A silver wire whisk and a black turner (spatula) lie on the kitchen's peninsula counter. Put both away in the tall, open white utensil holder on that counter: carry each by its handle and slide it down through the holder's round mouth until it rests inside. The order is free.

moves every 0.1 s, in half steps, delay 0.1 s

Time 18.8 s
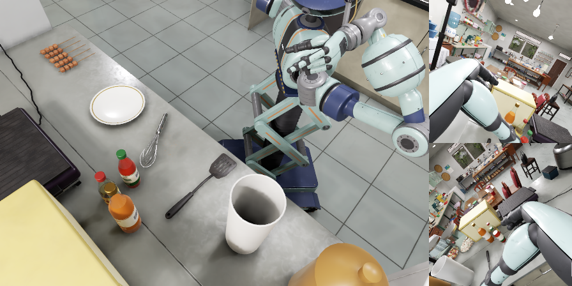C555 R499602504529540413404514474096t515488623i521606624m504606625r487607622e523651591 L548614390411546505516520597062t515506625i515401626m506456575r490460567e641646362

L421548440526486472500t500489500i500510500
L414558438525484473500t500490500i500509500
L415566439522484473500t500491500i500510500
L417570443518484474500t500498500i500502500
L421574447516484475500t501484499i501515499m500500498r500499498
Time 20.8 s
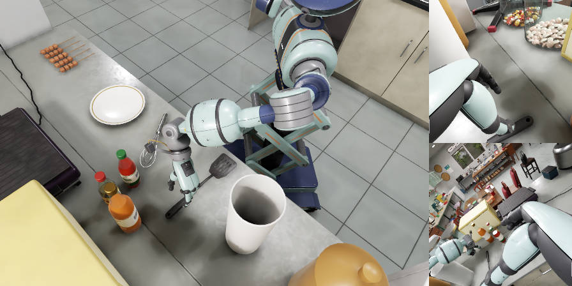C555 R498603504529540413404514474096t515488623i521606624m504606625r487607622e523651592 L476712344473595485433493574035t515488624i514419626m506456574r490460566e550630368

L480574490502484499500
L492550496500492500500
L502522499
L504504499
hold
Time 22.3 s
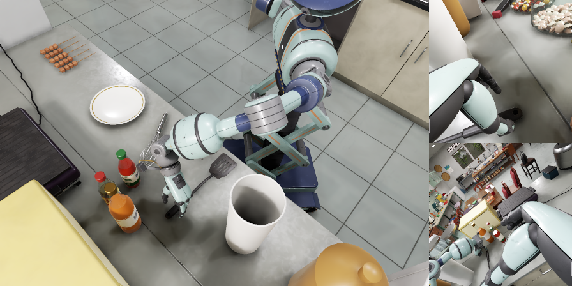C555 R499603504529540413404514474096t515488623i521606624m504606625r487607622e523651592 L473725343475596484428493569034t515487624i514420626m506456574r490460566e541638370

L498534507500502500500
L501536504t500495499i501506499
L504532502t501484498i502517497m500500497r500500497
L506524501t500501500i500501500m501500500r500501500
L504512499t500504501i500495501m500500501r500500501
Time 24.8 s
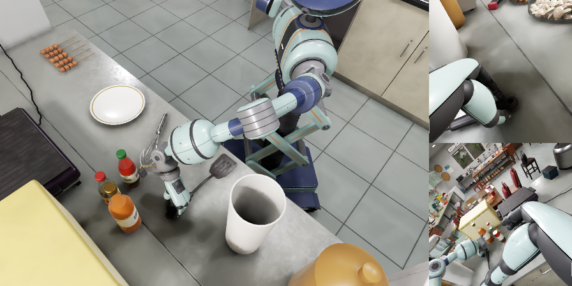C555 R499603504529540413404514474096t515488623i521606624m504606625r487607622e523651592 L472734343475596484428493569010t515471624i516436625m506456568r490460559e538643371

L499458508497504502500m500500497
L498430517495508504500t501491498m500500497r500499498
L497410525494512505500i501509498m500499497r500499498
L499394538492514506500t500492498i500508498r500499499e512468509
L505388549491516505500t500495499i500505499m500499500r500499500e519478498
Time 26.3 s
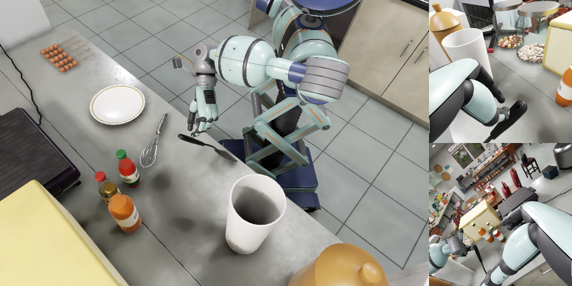C555 R499603504529540413404514474096t515488623i521606624m504606625r487607622e523651592 L494665384462591483459500591000t516464623i516443624m507455563r490457556e575608374

L591416536492508516500e564486498
L592412517491512527500t499505502i499497502m500501512r500503510
L583418483491518535500t499502502i499498502
L570422456494524538500t500500501i500501501
L542446457497518525500t500496500i500504500
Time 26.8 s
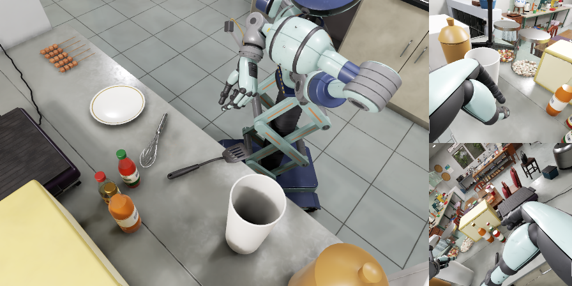C555 R499602504529540413404514474096t515488623i521606624m504606625r487607622e523651591 L515643384438576484473498596000t515464624i516443625m507457574r490460566e602616364

L516476478500508510500t500495500i500505500
Li500504500
Lt500496501i501504500
Lt500497500
Lt500495498i501507498m500500499r500500499
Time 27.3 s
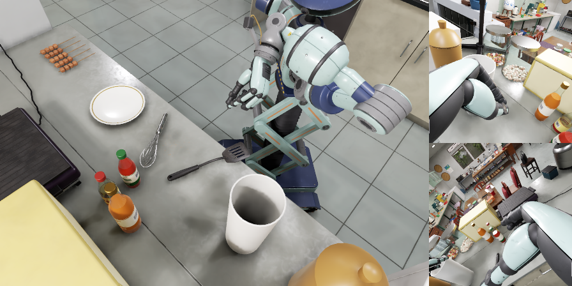C555 R498603504529540413404514474096t515488623i521606624m504606625r487607622e523651591 L516640382434574486476497597000t515460625i517447626m507456574r490460566e605621361

Lt501490496i502511496m500500497r500500497
Lt501495498i501506498
Lm500500497r500500497
R501500502 L500502500t500496499i500504499m500500497r500500498
L488510494498504497500t500504500i499496501m500500499r500500499e480480513
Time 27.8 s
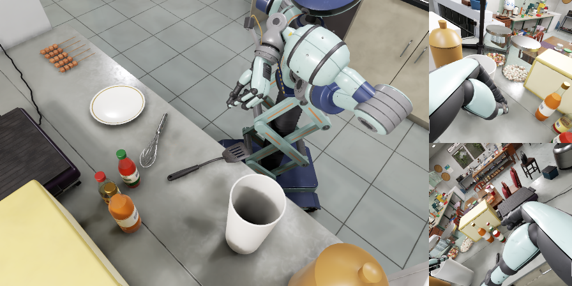C555 R498603504529540413404514474096t515488623i521606624m504606625r487607622e523651591 L516640382434574486476497597000t515459624i517448626m507456570r490460562e605621361

L473524488495508494500t500518501i498481502m500500502r500500502e475474517
L451544482494514489500t500527500i498473500m500500504r500500504e457480510
L433564476493516488500i499476499m500500504
L423582469490516487500i500487498r500500502
R502500499 L421590463489516486500i500495499e412508495
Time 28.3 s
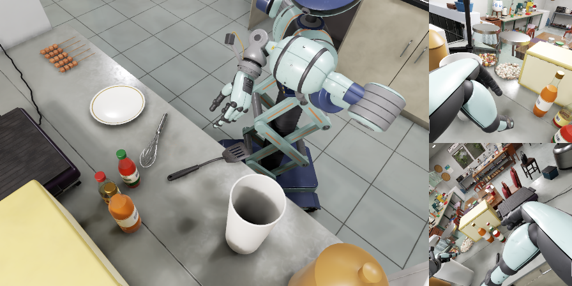C555 R499603504529540413404514474096t515488623i521606624m504606625r487607622e523651592 L501654377440579488488505599033t515486625i515420626m507456574r490460566e597620360

L427598461492512486500e405516492
L433602463493506488500e402514501
L439606464495500486500
L444610470496492485500
L450614481504482482500
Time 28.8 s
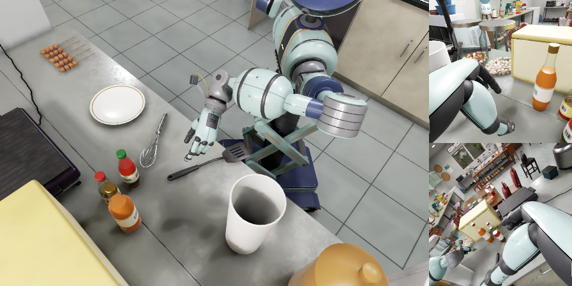C555 R499603504529540413404514474096t515488623i521606624m504606625r487607622e523651592 L483682367451586485492513599035t515487624i515419625m507456574r490460566e577624360

L456618496510474480500
L467616516514468476500
L476610534518466474500
L482598549520466474500e376552556
L489588551521470478500
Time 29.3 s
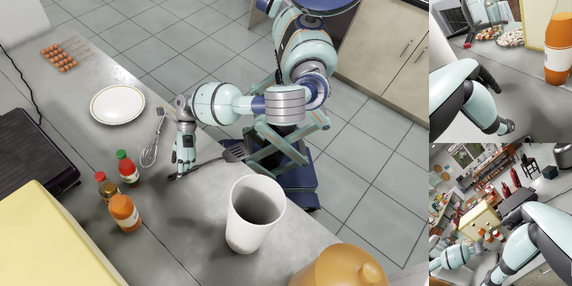C555 R498603504529540413404514474096t515488623i521606624m504606625r487607622e523651592 L474713373476596487466504594035t515487624i515419625m507456574r490460566e546630372

L495570536516480485500
L499550518508490491500
L503526508503496498500
hold
hold
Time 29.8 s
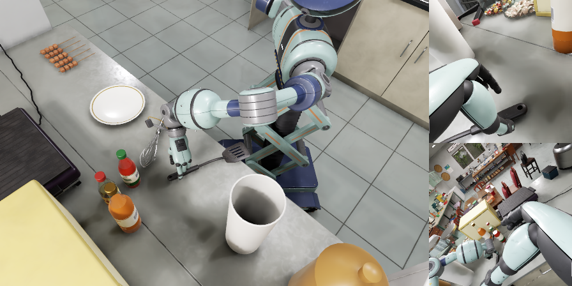C555 R499603504529540413404514474096t515488623i521606624m504606625r487607622e523651591 L474725379485599493457500590035t515487624i515419625m507456574r490460566e537636376

hold
L501512502500502500500t500497500i500502500
L500528503500504500500t500495500i500505500
L500536503500504500500
L503536500t501490499i501509499m500500499r500500499
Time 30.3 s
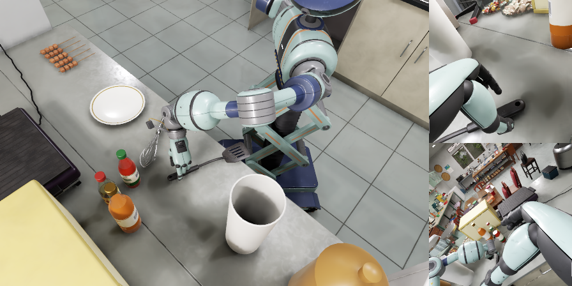C555 R499603504529540413404514474096t515488623i521606624m504606625r487607622e523651591 L473730379485599493459500591029t515483624i515423626m507456574r490460566e535638376

L503532500t501500500i500501500m499500500r500500501
L504524499t500501500r500500501
L504512499
hold
hold
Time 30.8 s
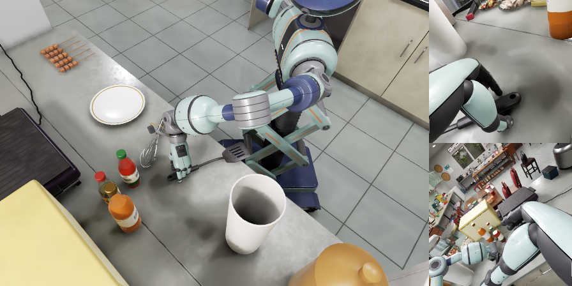C555 R499603504529540413404513474096t515488623i521606624m504606625r487607622e523651591 L473735379484599493459500591026t516481624i515424626m506456574r490460567e534641377

Lt499502501
Lt499500501i500502500
L503500498t500496500i500505500
L503496498t500495500i500505500
Li500505500m501500500
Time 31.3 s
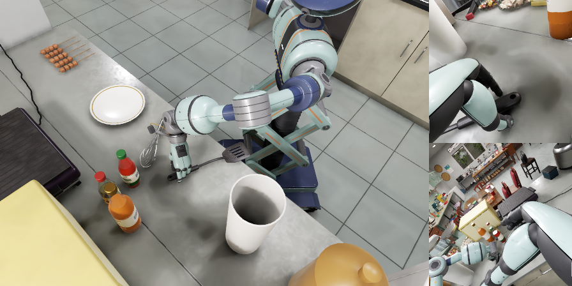C555 R499603504529540413404514474096t515488623i521606624m504606625r487607622e523651592 L473734379485599493459500591021t516478625i515428626m506456574r490460567e534640377

L502496499t499496500i499505500
Lt499496500i499505500
Lt500496500i500506500
Lt500495500i500506500
Lt500495500i501506500
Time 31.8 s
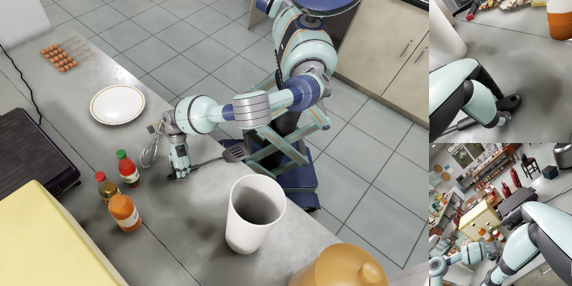C555 R499603504529540413404514474096t515488623i521606624m504606625r487607622e523651591 L473734379485599493459500591012t515473625i515435626m507456574r490460567e534640377

Lt500497499i500504499r500500499
Lt500493498i501508498m500500498r500500498
Lt501489497i502512496m500500497r500500497
Lt501488496m500500497r500500497
Lt501487496i502513496m500500497r500500497
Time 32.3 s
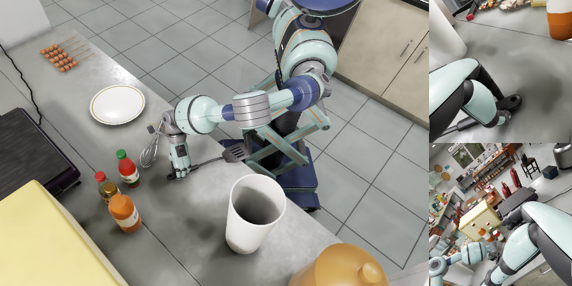C555 R499603504529540413404514474096t515488623i521606624m504606625r487607622e523651591 L473734379485599493459500591010t515472624i515437626m507456572r490460564e534640377

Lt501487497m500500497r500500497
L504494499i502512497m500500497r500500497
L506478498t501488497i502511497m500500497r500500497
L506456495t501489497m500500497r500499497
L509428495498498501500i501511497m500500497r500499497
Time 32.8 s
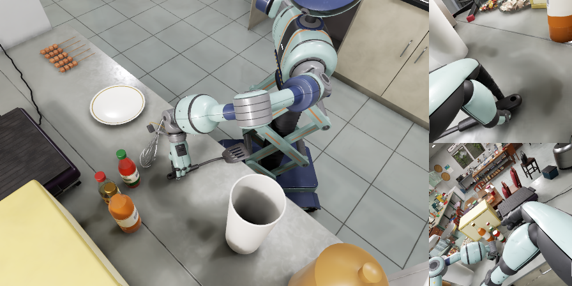C555 R498603504529540413404514474096t515488623i521606624m504606625r487607622e523651591 L473730379485599493459500591010t515471624i516437626m507456567r490459559e536638376

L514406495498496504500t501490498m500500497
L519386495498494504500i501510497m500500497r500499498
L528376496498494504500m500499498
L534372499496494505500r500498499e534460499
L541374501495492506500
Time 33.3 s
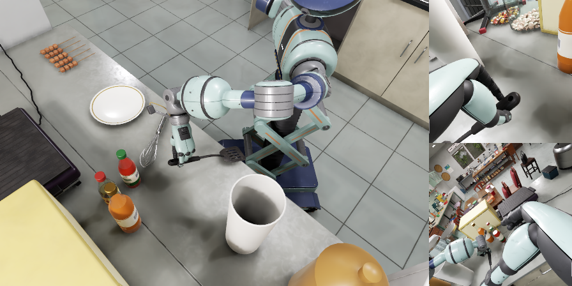C555 R499603504529540413404514474096t515488623i521606624m504606625r487607622e523651591 L478701378481598491455500589011t515472625i515437626m507455563r490457556e549625373

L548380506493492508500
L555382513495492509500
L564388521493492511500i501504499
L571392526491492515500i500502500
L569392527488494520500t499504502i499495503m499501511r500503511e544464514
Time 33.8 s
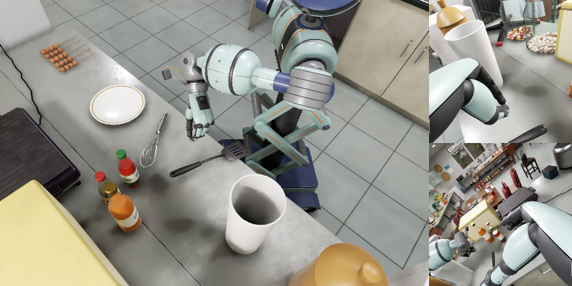C555 R499603504529540413404514474096t515488623i521606624m504606625r487607622e523651592 L493670381472594483449500586000t516462622i517447623m507455563r490456555e567614372

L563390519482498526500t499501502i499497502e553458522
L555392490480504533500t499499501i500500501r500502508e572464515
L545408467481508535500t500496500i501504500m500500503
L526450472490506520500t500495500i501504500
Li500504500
